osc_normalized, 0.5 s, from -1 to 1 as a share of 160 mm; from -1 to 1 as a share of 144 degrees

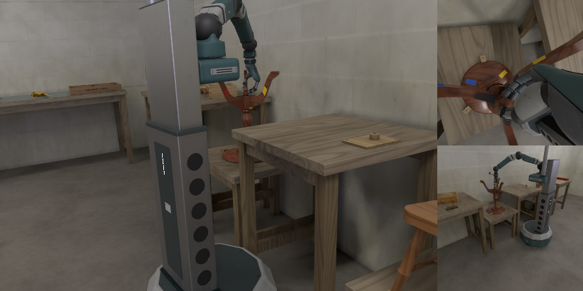R 562 421 951, -26 55 -80, 34 -72 -60, 21, tips 15 30 124, 24 63 125, 6 68 125. Base. Camera -637 -1131 1154, 52 81 -26, 83 -55 -6

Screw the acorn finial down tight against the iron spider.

[-0.025, 0.002, 0.000, -0.003, -0.004, -0.358, 0.87, 0.000, 0.000, 0.000, 0.000, 0.000, 0.000, 0.000, 0.000, 0.000, 0.000, 0.000, 0.000]
